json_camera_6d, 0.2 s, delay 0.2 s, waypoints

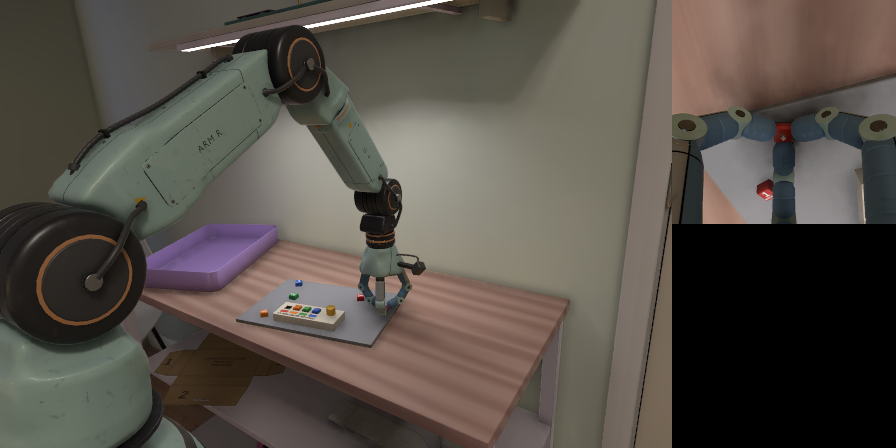R 104 184 953, 8 95 29, -95 16 -28, 13, tips 0 -16 132, 13 8 133, -11 6 132. Base. Camera 476, -7 -95 -29
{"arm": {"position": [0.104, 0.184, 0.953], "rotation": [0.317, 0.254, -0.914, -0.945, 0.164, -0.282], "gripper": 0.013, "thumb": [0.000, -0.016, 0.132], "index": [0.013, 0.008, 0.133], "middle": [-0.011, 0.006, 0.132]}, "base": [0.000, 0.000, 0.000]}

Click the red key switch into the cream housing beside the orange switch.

{"arm": {"position": [0.044, 0.161, 0.951], "rotation": [0.328, 0.251, -0.911, -0.941, 0.167, -0.293], "gripper": 0.000, "thumb": [0.000, -0.013, 0.130], "index": [0.009, 0.005, 0.131], "middle": [-0.009, 0.005, 0.131]}, "base": [-0.001, 0.000, 0.000]}
